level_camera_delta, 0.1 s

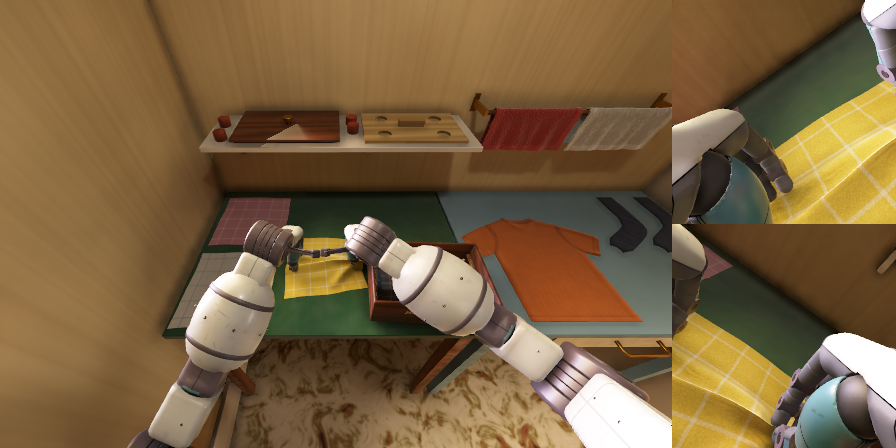R 53 635 472, 1 100 2, 0 -2 100, 0, tips 22 54 150, 30 70 153, 6 67 152. L -124 648 479, -1 100 2, -1 2 -100, 37, tips 21 -29 153, 29 -86 155, 6 -87 154. Base. Head 0 46. Camera 683, 0 72 70, 100 0 0

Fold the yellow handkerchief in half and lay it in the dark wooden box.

R500500500t502515494i500487495m500498499 L501508498500500500499t500500500i500500500m500501500 B500500500
